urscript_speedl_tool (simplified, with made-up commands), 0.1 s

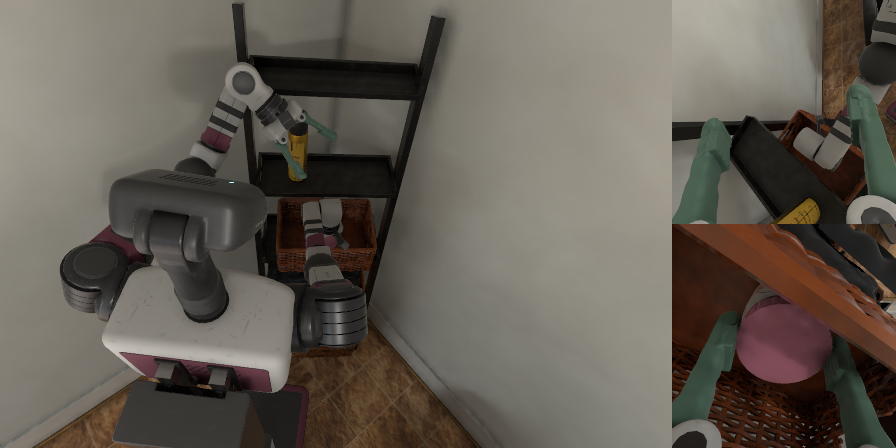R 72 1117 714, 0 100 9, -92 3 -38, 72. L 14 610 619, 72 65 -23, -55 33 -77, 100. Camera 2012, 8 81 58, 100 -10 0

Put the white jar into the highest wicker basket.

right: speedl(in_tool([0.000, 0.000, 0.000, 0.00, 0.00, 0.00]), a=5)
right: rq_move(101)
left: speedl(in_tool([0.000, 0.000, 0.000, 0.00, 0.00, 0.00]), a=5)
left: rq_move(0)
